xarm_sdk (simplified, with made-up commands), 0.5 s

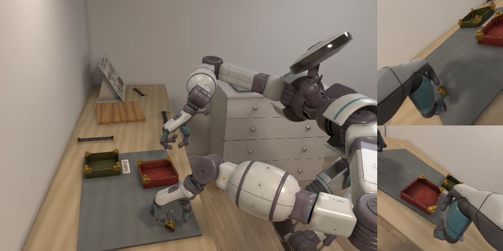R 697 -158 92, -1 2 -100, 100 4 -1, 13, tips 24 35 133, 26 82 135, 9 54 92. L 808 256 37, -1 -1 -100, -96 28 1, 14, tips 24 -34 133, 26 -82 135, 9 -54 92. Base. Camera 995 1091 744, -25 -89 -39, -96 26 3
right.set_servo_cartesian([696.9, -157.7, 92.4, -179.4, -1.1, 92.4])
right.set_gripper_position(92)
right.move_thumb(24.2, 34.5, 133.1)
right.move_index(26.0, 81.5, 135.0)
right.move_middle(8.5, 54.1, 92.5)
left.set_servo_cartesian([808.0, 255.7, 36.5, 179.6, -0.6, -106.4])
left.set_gripper_position(97)
left.move_thumb(23.7, -34.2, 133.1)
left.move_index(25.7, -81.9, 135.1)
left.move_middle(8.7, -54.4, 92.5)
base.move(0.0, 0.0, 0.0)

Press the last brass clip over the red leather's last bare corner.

right.set_servo_cartesian([697.0, -157.7, 92.4, -179.4, -1.1, 92.4])
right.move_thumb(24.2, 34.2, 133.1)
right.move_index(26.0, 81.9, 134.9)
right.move_middle(8.5, 54.5, 92.3)
left.set_servo_cartesian([808.1, 255.7, 33.5, 179.7, -0.7, -106.4])
left.set_gripper_position(69)
left.move_thumb(24.7, -38.2, 133.1)
left.move_index(26.7, -76.9, 135.1)
left.move_middle(8.7, -54.4, 92.6)
base.move(0.0, 0.1, 0.0)
